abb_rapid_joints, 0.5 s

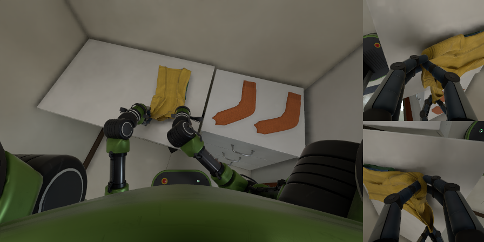R joints -50 -12 126 -47 -74 -130, 411 -7 880, 35 -2 -94, -93 6 -35, 1, tips 0 -11 147, 12 6 148, -12 6 147. L joints -1 -26 137 23 -55 156, 418 164 883, 33 -13 -94, 87 -35 35, 0, tips 0 5 146, 12 1 146, -12 -6 148. Torso joints 590. Base. Camera 91 0 1572, 40 0 -91, 0 -100 0
T_ROB_R: MoveAbsJ [-50.2,-11.5,125.9,-46.9,-74.4,-130.0], vmax, fine, tool0;
T_ROB_R: g_MoveTo 0.6;
T_ROB_R: Set_thumb [0.0,-11.2,146.8];
T_ROB_R: Set_index [11.5,6.5,147.7];
T_ROB_R: Set_middle [-11.5,6.4,147.2];
T_ROB_L: MoveAbsJ [-0.9,-25.8,137.2,22.6,-54.6,155.9], vmax, fine, tool0;
T_ROB_L: g_MoveTo 0.0;
T_ROB_L: Set_thumb [0.0,5.4,145.8];
T_ROB_L: Set_index [11.5,0.5,145.5];
T_ROB_L: Set_middle [-11.5,-6.1,147.9];
Set_torso [590.0];
Set_base [0.0,0.0,0.0];

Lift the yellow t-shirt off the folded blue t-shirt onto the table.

T_ROB_R: MoveAbsJ [-54.6,-16.5,118.1,-54.6,-67.3,-116.5], vmax, fine, tool0;
T_ROB_R: g_MoveTo 0.0;
T_ROB_R: Set_thumb [0.0,10.3,136.1];
T_ROB_R: Set_index [11.5,-9.5,140.1];
T_ROB_R: Set_middle [-11.5,-8.4,140.1];
T_ROB_L: MoveAbsJ [1.0,-32.6,128.5,33.9,-39.2,141.6], vmax, fine, tool0;
T_ROB_L: Set_thumb [0.0,-13.4,135.5];
T_ROB_L: Set_index [11.5,11.5,139.9];
T_ROB_L: Set_middle [-11.5,11.5,139.0];
Set_base [0.1,0.1,0.0];
